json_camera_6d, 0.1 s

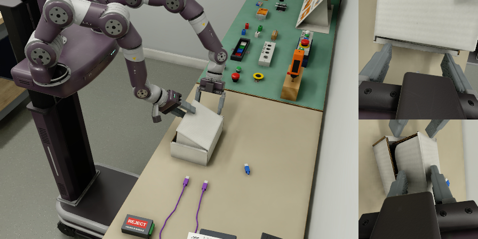R 35 -28 1443, 77 39 50, 63 -38 -67, 43. L 118 -44 1518, -16 95 28, -93 -24 28, 89. Base. Camera 1059, 0 -75 -66
{"right": {"position": [0.035, -0.028, 1.443], "rotation": [0.070, -0.839, 0.539, 0.633, -0.380, -0.674], "gripper": 0.043}, "left": {"position": [0.118, -0.044, 1.518], "rotation": [-0.328, 0.218, -0.919, -0.931, -0.240, 0.275], "gripper": 0.089}, "base": [0.000, 0.000, 0.000]}

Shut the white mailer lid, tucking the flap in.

{"right": {"position": [0.022, -0.022, 1.455], "rotation": [0.071, -0.844, 0.532, 0.634, -0.374, -0.677], "gripper": 0.047}, "left": {"position": [0.117, -0.038, 1.523], "rotation": [-0.330, 0.229, -0.916, -0.931, -0.241, 0.275], "gripper": 0.090}, "base": [0.000, 0.000, 0.000]}
